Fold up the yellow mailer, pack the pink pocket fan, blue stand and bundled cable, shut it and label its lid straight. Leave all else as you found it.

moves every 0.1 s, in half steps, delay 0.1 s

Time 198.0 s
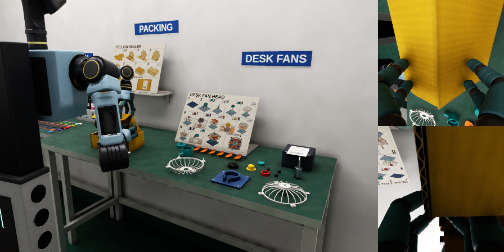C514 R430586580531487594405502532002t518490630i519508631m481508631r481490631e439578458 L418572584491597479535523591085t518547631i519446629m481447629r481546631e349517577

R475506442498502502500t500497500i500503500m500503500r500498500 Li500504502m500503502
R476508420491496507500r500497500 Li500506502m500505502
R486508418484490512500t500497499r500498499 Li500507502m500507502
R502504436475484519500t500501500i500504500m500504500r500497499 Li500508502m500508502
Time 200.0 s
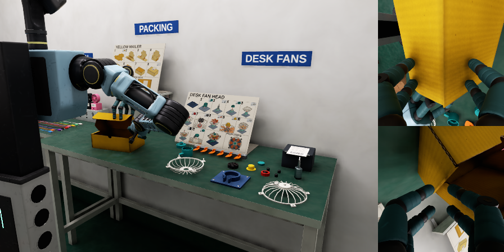C514 R439590579469544584417444499018t518483631i519517631m481517631r481483631e488545467 L418572584491597479535523591076t518547631i519454631m481454631r481547631e349517577

R495530524 Li500502500
R493526509
hold
Li500501500m500501499
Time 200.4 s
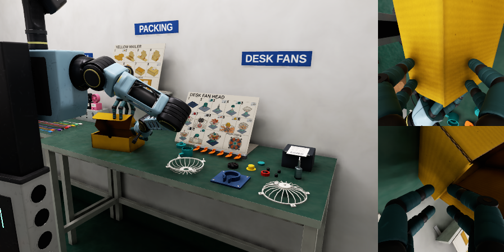C514 R439593583466545583419441499018t518483631i519517631m481517631r481483631e488546471 L418572584491597479535523591076t518547631i519454631m481454631r481547631e349517577

hold
Ri500499500
Li500501501m500501500
Ri500498500 L498502502t500499500i500502501r500499500
L500508512506496497500
L505514523515494494500m500503501
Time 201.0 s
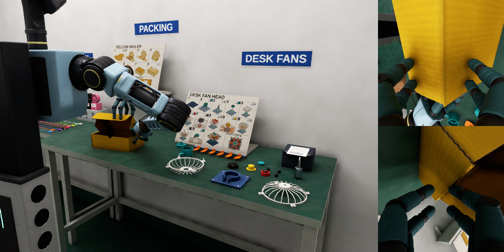C514 R439593583466545582419441499019t518483631i519518631m481517631r481483631e488546471 L418572584491597479535523591077t518546631i519453631m481454630r481547631e349517577

Ri500497500 L505520527521494491500t500496500i500508500m500508501r500493500e489494507
L505520525523496491500t500494500i500512500m500512500r500490500
L503520521519498492500m500513500
Ri500497500 L504520519i500509500
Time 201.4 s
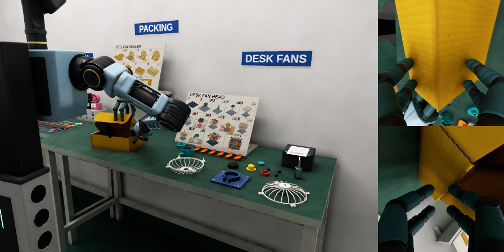C514 R439593583466545582419441499019t518483631i519518631m481517631r481483631e488546471 L419575587495599488533512593070t518542631i519456631m481457631r481540631e347516578

L504518517t500501500i500501500m500500501r500503500
L502516514t500499500i500501500m500502500r500499500
L501514510i500501500m500501500r500502500
L499514508t500496500i500501500m500501500r500498500
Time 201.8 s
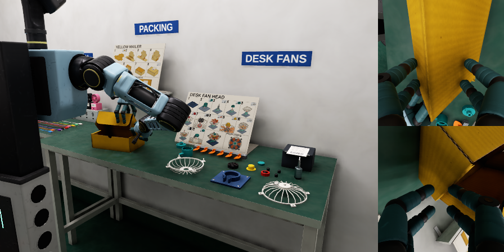C514 R439593583466545582419441499019t518483631i519518631m481517631r481483631e488546471 L420577590497600492533509594066t518541631i519458631m481459631r481539631e348517577

Ri500496500 L496516498511500495500t500495500i500509500m500509500r500491500
L494516487519500492500t500489499i500519498m500519498r500481498
L490518481526500489500t500483497i500530495m500530495r500472494
L489520478528500489500t500489498i500518497m500518497r500480496
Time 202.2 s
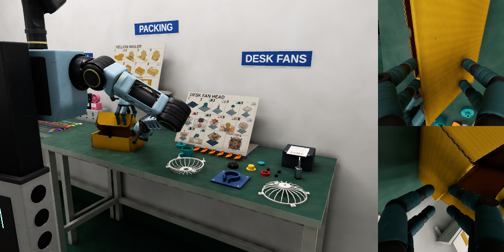C514 R439593583466545582419441499018t518483631i519518631m481517631r481483631e488546471 L420579590499600498533503594053t518535631i519465631m481465631r481535631e345517579

L489522476530500490500t500498500i500502500m500502500r500490499
Ri500495499 L489522472530502488500t500507501i500490501m500488502r500499500
L491524473530502490500
L493524477528502489500t500504501m500493501
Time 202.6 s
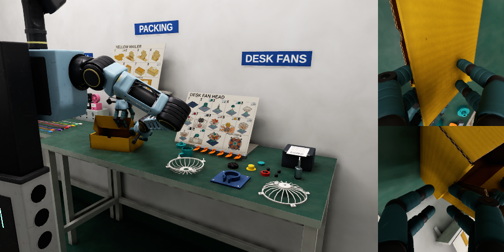C514 R439593583466545582419441499019t518483631i519518631m481517631r481483631e488546471 L419583587505599514532485593048t519533631i519469631m481470631r481533631e340517581

Ri500494499 L492524481526502489500t500502500r500498500e494494503
L492526481528502489500t500502500i500499500m500498500r500499500
L492526481528502489500t500503500i500498500m500497500r500499500
L492524483525500491500i500497500m500496500r500499500
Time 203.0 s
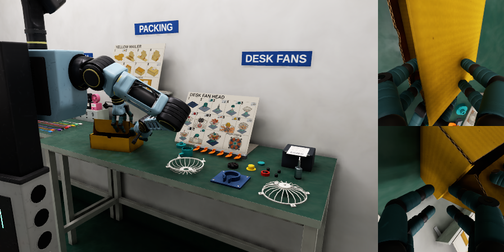C514 R439593583466545582419441499019t518483631i519518631m481517631r481483631e488546471 L418586585510595529531469590057t519537631i519463631m481465631r481537631e339516581

L494518487517500492500i500499500m500498500r500497500
Ri500493499 Lt500496500i500506500m500505500r500491499
hold
L498502498502502500500r500490499
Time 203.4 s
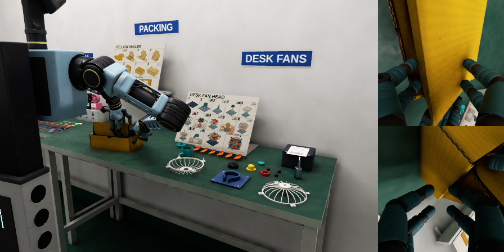C514 R439593583466545582419441499019t518483631i519518632m481517631r481483631e488546471 L418588583514591538530460586061t519539631i519462631m481463631r481539631e339516581

Ri500493498 Lr500490499
Li500504500m500502500
Ri500492498 Li500503500
R498504500 L497502496498500500500t500497500i500502500r500493500
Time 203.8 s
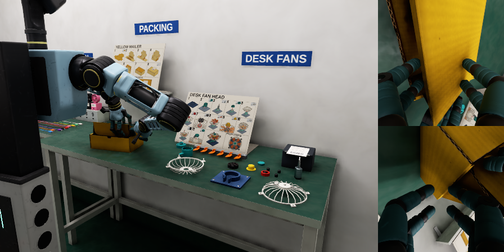C514 R438593583466545582419441499018t518483631i519518631m481517631r481483631e488546471 L418588583514591539530459586058t519538631i519464631m481465631r481538631e340516581

R502494498 L495500491492494503500t500499500i500501500m500501500r500498500
R506482497500500498500 L492500485483490506500t500501500i500499500m500499500r500501500
R519472490500496498500 L490500483477492509500t500503500i500497500m500497500r500503500
R534466484500490498500 L490502483472494511500t500501500i500498500m500498500r500501500
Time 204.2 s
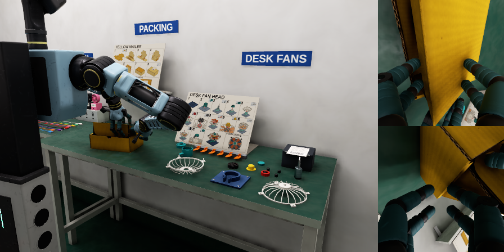C514 R440592583466546582419441499014t518483631i519513630m481517631r481483631e489544471 L417588582511594534528465589063t518541631i519462631m481463632r481541631e340516581

R543466479500486500500i500502500 L490504483472498511500t500501500i500497500m500498500r500501500
R547468478500488500500i500505501 L490508485473498509500t500505500i500491500m500490500r500505500
R538476485i500506501 L492512485475500507500t500505500i500490500m500489499r500505500
R524486489 L492516485477500507500t500504500i500493500m500491499r500505500
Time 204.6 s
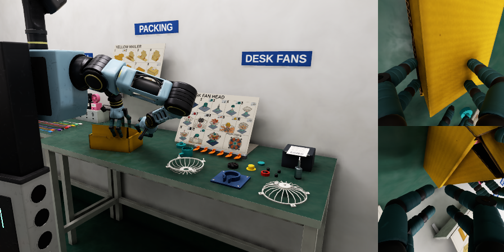C514 R447587580460546580419441493015t518483631i519515631m481517631r481483631e495530471 L416589579506598521528479593076t518547631i519455631m481456632r481547631e339518581

R509494495 L494520487481500506500t500502500i500498500m500497500r500503501
L493522491483500506500
L495522493485500504500m500501500r500499501
L495520495t500494500i500506500m500507500r500491500
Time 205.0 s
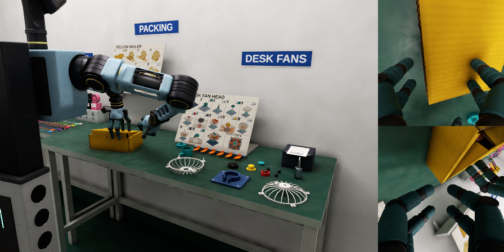C514 R448586579460546580419441493018t518483631i519517631m481517631r481483631e495527471 L416592577503599512529488595081t518550631i519453631m481452631r481550631e340521580

L496518498t500489501i500514500m500515500r500483500
L496516498t500484500i500522499m500522499r500475499
Lt500488500i500514499m500514499r500482499
L496504498t500486498i500516497m500516497r500480497
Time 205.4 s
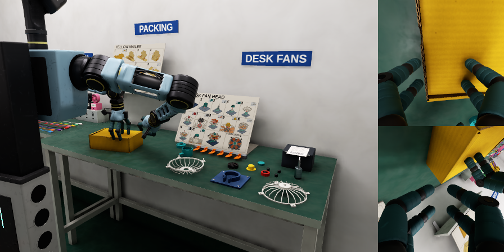C514 R448586579460546580419441493018t518483631i519517631m481517631r481483631e495527471 L416593577503599510529490595055t518539631i519467631m481468631r481537631e340522580

L498486502t500488498i500514497m500514497r500482497
L499464508496500501500t500493500i500508499m500508499r500491500
L502444512t500493500i500508499m500508499r500493500
L500438512t500509501i500485502m500484502r500515502
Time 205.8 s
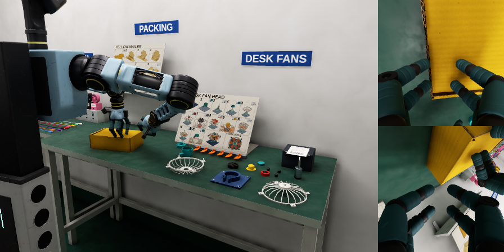C514 R448586579460546579419441493018t518483631i519517631m481517631r481483631e495527471 L416590578503600509529491595035t518528630i519477629m481478629r481523629e339520581

L499452506m500484502
Lt500510501
L498488500
Lr500503500e506494499
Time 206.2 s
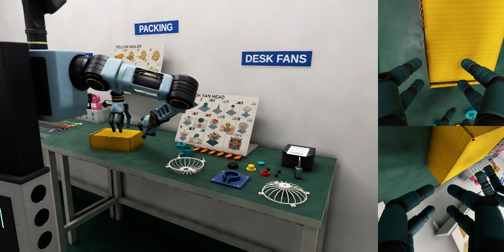C514 R448586579460546580419441493018t518483631i519517631m481517631r481483631e495527471 L416584579502600508529491595058t518538631i519463631m481463631r481536631e339518581

L498498500
hold
hold
hold
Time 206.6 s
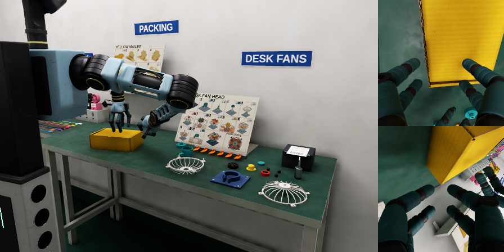C514 R448586579460546580419441493018t518483631i519517631m481517631r481483631e495527471 L416584579502600508529491595060t518538631i519462631m481462631r481537631e339517581

R494498499 L496498499
R492498499 L494498499
hold
hold
hold
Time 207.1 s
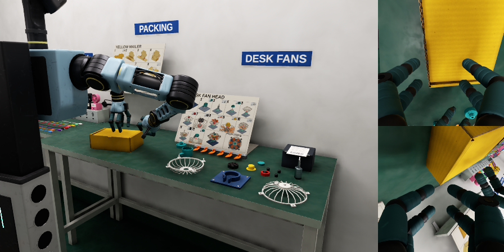C514 R448586579460546580419441493018t518483631i519517631m481517631r481483631e495528471 L416584579502600508529491595060t518538631i519462631m481462631r481537631e339517581

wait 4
L496500499
hold
hold
B499497505
B496490519
L498498498 B492480538
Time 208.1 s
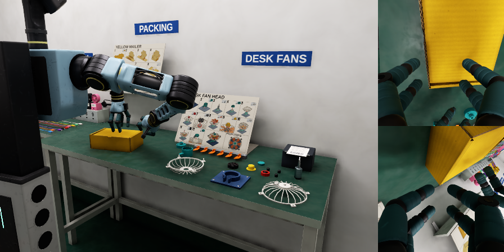C514 R447586580459546579419441492018t518483631i519517631m481517631r481483631e497528473 L415584580502600508527492596060t518538631i519462631m481462631r481537631e338517579

B488471553
B487467559
B488469556
B491476544
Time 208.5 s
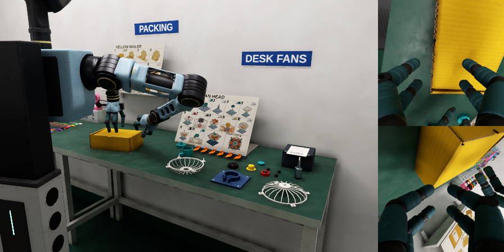C514 R441586582447545571422441479018t518483631i519517631m481517631r481483631e506528485 L409583577501600509512491599060t518538631i519462631m481462631r481537631e333517565

B494486525
hold
hold
hold
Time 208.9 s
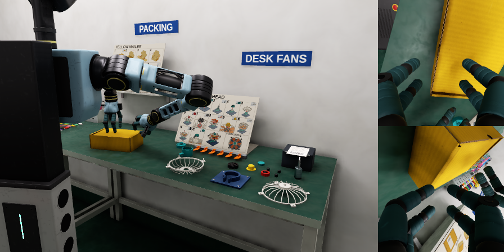C514 R439586584444546569423441476018t518483631i519517631m481517631r481483631e509528488 L407584577501600508508491599060t518538631i519462631m481462631r481537631e332517561

hold
hold
hold
hold
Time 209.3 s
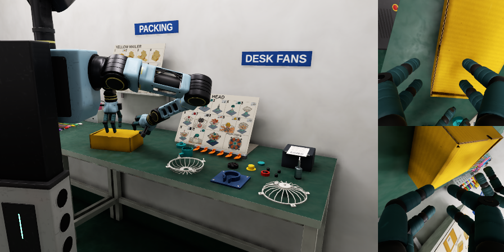C514 R439586583444546569423441476018t518483631i519517631m481517631r481483631e509528488 L408584576500600509508491599060t518538631i519462631m481462631r481537631e332517561

hold
R527492479508496485500t500497500i500503500m500503500r500497500 L493498505500502500500t500495500i500505500m500505500r500495500
R560484459518492468500 L490496513
R599476438531488450500 L485492522498504500500t500495500r500495500
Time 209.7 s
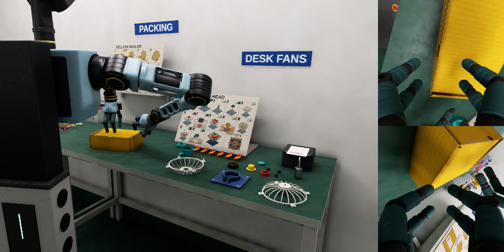C514 R442585582445546570420447473021t518481631i519519631m481518631r481481631e510525486 L407584577500600508508492599054t518535631i519465631m481465631r481535631e332517561

R619472425536486438500 L480490530498506500500t500495500i500505500m500505500r500495500
R632470418541484431500 L477490535496506499500t500495500i500505500m500505500r500495500
R636468415542484429500 L475490541496508499500t500495500i500505500m500505500r500495500
R640470415540486428500 L472490545496508499500t500495500i500505500m500505500r500495500
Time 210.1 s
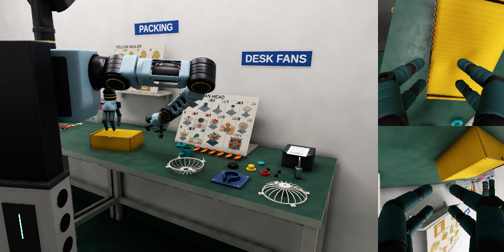C514 R463581570456548576411483458023t518480631i519520631m481520631r481480631e510511470 L404582582501600506511493599043t518529631i519470631m481470631r481530631e330517562

R642472416536488428500e468424403 L472490545498508502500t500495500i500506500m500506500r500495500
R646476418529490429500 L472490545498508502500t500494500i500506500m500506500r500495500
R648480418525494433500 L472488545498508502500t500494500i500506500m500506500r500495500
R649486421516500436500 L472488547498508500500t500494500i500506500m500506500r500495500
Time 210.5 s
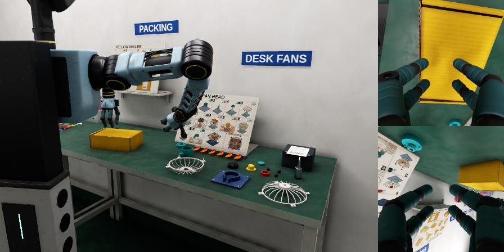C514 R486577558469548582415525454023t518480631i519520631m481520631r481480631e505500455 L400581590500600505516495599031t518523631i519476631m481476631r481524631e328517562

R649490423512506439500 L472488547498508500500t500494500i500506500m500506500r500495500
R649496425504512440500 L472490545498508500500t500494500i500506500m500506500r500495500
R649500427499518443500 L474490545496508499500t500494500i500506500m500506500r500495500
R650504429495524447500 L474490545496508499500t500494500i500506500m500506500r500495500
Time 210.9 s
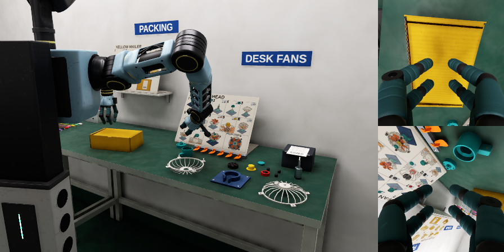C514 R510576547489551585426553459023t518480631i519520631m481520631r481480631e500496445 L396579597501600503520497598017t518516631i519482631m481483631r481519631e327517562

R652508431491528448500 L474490543498508502500t500494500i500506500m500506500r500495500
R652510431488530450500 L475490539498506502500i500506500m500506500r500495500
R652512433486532450500 L477490535498506502500r500495500
R652512433488534452500 L480492530r500495500
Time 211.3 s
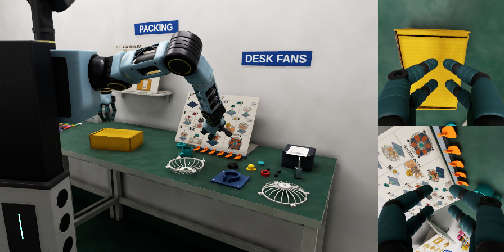C514 R535578536516555582437570466023t518480631i519520631m481520631r481480631e496499439 L393578604500600501524499597005t518510631i519489631m481489631r481513631e328516562

R652512433488534452500 L483492524500504500500
R650512433488534452500 L488496515
R650512433486534450500 L493496507500502500500
R652512433486534450500
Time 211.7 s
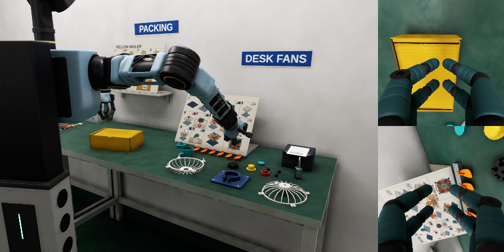C514 R559580526543551574452583471023t518480631i519520631m481520631r481480631e494511434 L391577607500600500526500597004t518510631i519490631m481490631r481510631e328516562

R652514435486534450500
R652514435488534450500
R649512437488534452500
R634512443490532456500
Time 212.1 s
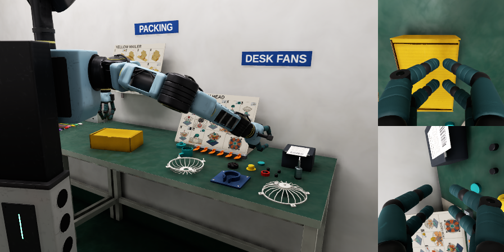C514 R584582516567541562470591472023t518480631i519520631m481520631r481480631e493529436 L391577607500600500526500597004t518510631i519490631m481490631r481510631e329516562

R613508452491526462500
R575506467493518475500
hold
R513498494499506494500
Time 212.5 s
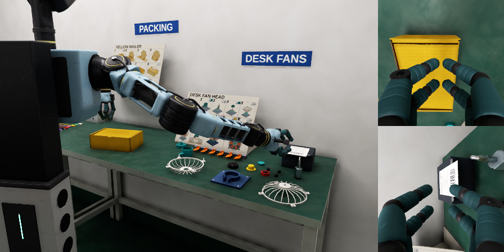C514 R599583510579532552482594471023t518480631i519520631m481520631r481480631e493541443 L391577607500600500526500597004t518510631i519490631m481490631r481510631e329516562

hold
hold
hold
R508530501502490502500
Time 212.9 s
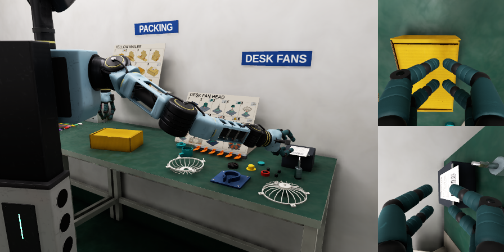C514 R599583510580531551483594471023t518480631i519520631m481520631r481480631e493542443 L391577607500600500526500597004t518510631i519490631m481490631r481510631e329516562

R516558504503482506500
R525568511503480506500
R532552516503484504500
R537528523502490502500
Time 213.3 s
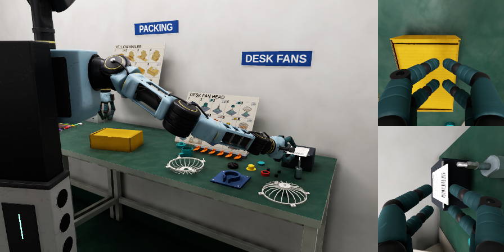C514 R603593511574532559483594471023t518480631i519520631m481520631r481480631e497544452 L391577607500600500526500597004t518510631i519490631m481490631r481510631e329516562

R537510525
R526502519
hold
hold
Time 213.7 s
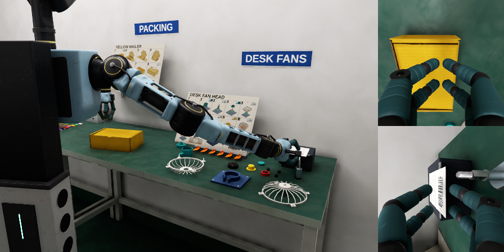C514 R608594515573532561483594471023t518480631i519520631m481520631r481480631e500546462 L391577607500600500526500597004t518510631i519490631m481490631r481510631e329516562

Rt500506500i500496500m500494500r500505500
hold
Rt500506500i500496500m500494500
Rt500506500i500496500m500494500r500505500
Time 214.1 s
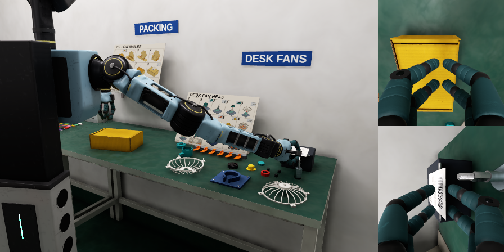C514 R608594515573532560483594471015t518486631i519517631m481515631r481484631e500547462 L391577607500600500526500597004t518510631i519490631m481490631r481510631e329516562

Rt500506500i500496500m500494500r500505500
Rt500506500i500496500m500494500r500505500
Rt500506499i500496500m500494499r500505500
Rt500505499i500496500m500494499r500505500
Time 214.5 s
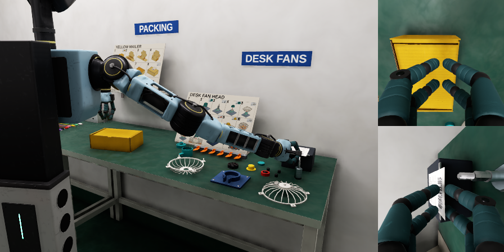C514 R608594515573532560483594471004t518492631i519512631m481508631r481489631e500547462 L391577607500600500526500597004t518510631i519490631m481490631r481510631e329516562

Rt500503500i500496500m500496500r500505500
Rt500502500i500496500r500505500
Rt500499500i500498500m500501500r500499500
Rt500503498i500496498m500494497r500505497
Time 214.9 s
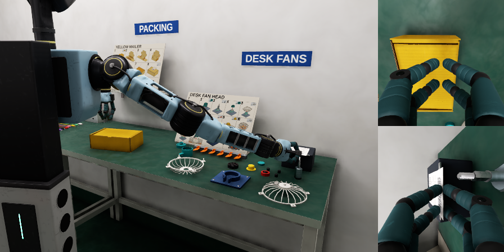C514 R608594515573532560483594471000t518495631i519510631m481507632r481492632e500547462 L391577607500600500526500597004t518510631i519490631m481490631r481510631e329516562

R498498500t500506497i500491496m500489494r500509495
Rt500509496i500488495m500486493r500514494
Ri500489495r500513494
hold
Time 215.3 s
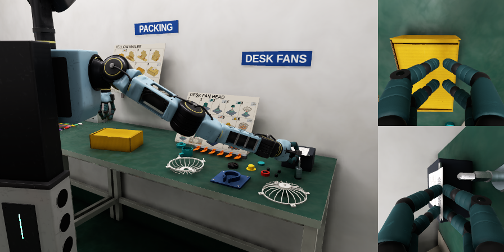C514 R608594515573532560483594471000t518496630i519508631m481505631r481493631e500547463 L391577607500600500526500597004t518510631i519490631m481490631r481510631e329516562

R496494498
R497478496
R495460493
R495436493496500501500
R493420491494500503500
